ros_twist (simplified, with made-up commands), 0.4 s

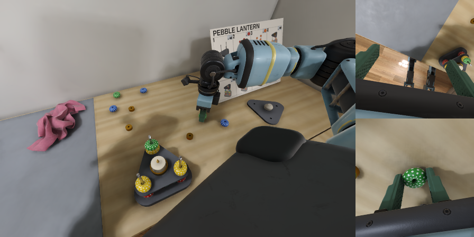R 443 -363 26, -1 -1 -100, 57 -82 0, 37. L 515 185 388, 0 0 -100, 0 -100 0, 110. Base. Head -38 48. Camera 206 -49 429, 53 -41 -75, -61 -79 0

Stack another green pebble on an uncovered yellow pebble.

right_twist: {linear: {x: -0.054, y: 0.155, z: 0.118}, angular: {x: 0.00, y: -0.01, z: 0.68}}
right_gripper: {position: 0.000}
left_twist: {linear: {x: 0.000, y: 0.000, z: 0.000}, angular: {x: 0.00, y: 0.00, z: 0.00}}
left_gripper: {position: 0.110}
cmd_vel: {linear: {x: 0.000, y: 0.000}, angular: {z: 0.000}}
head: {pan: 0.00, tilt: 0.00}
